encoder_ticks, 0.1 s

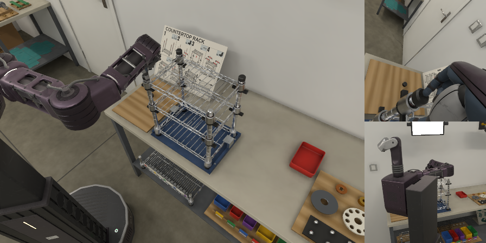R joints 86 138 -87 100 123 -64 -54, 147 -544 387, 4 -1 -100, 99 16 3, 23, tips 12 15 104, 12 64 104, 5 36 62, -8 34 56, -18 33 50. Torso joints 792. Base. Camera -558 -578 934, 64 -8 -76, -19 -98 -6
3022,3615,1061,3185,3453,1320,1430,23,12,15,104,12,64,104,5,36,62,-8,34,56,-18,33,50,792,0,0,2048

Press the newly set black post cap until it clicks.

3025,3605,1045,3174,3446,1320,1426,23,12,15,105,13,64,105,5,36,62,-9,34,55,-18,33,49,790,0,0,2048
